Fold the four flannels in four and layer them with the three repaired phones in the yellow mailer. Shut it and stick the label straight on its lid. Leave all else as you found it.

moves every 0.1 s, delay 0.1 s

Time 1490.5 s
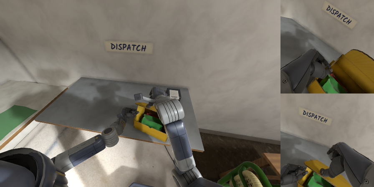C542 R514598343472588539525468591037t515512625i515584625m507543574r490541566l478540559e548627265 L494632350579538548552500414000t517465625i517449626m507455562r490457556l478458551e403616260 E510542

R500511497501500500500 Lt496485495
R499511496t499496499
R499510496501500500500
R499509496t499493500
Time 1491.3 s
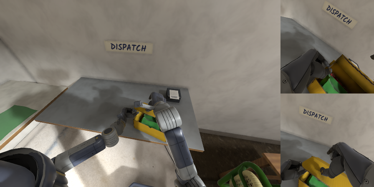C542 R513604341472587540526466591034t516514624i515584625m507543574r490541566l478540559e550630258 L494632350579538548552500414000t516465625i517448626m507455562r490457556l478458551e403616260 E510542

Rt497490501
Rt496489500
Rt496489500
Rt496490500
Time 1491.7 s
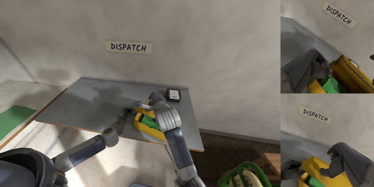C543 R513604341472587540525466591037t516511624i515584625m507543574r490541566l478540559e550630258 L495632350579538547551500414000t516465625i517449626m507455562r490457556l478458551e403616260 E510542

hold
hold
Rt495491499
Rt495492499
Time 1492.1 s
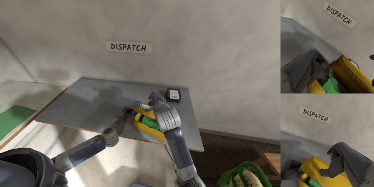C543 R513604341472587540526466591039t516510625i515584625m507543574r490541566l478540559e550630258 L495632350579538547551500414000t515465625i517449625m507455562r490457556l478458551e403616260 E510542

R500505497
R499507496501499499500
R499509495
R499511495
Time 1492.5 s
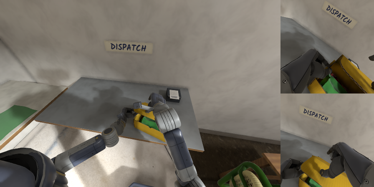C543 R513605341472587541525466591040t514509624i515584625m507543574r490541566l478540559e550631256 L495632350579538547551500414000t515465625i517449625m507455562r490457556l478458551e403616260 E510542

R499512496501500500500t497494499
R500512497
R500512498501500499500t498495500
R500512499502500499500t499496500
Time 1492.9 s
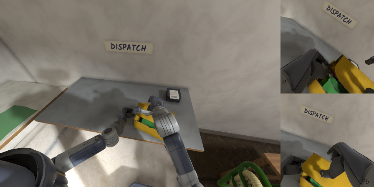C543 R512609340472587542525465590040t513508624i515584625m507543574r490541566l478540559e551633252 L494632350579538548552500414000t515465625i517449626m507455562r490457556l478458551e403616260 E510542

R500512499
R501512499502500499500t500498500
R502511500502500499500t500499500
R502511501502500499500
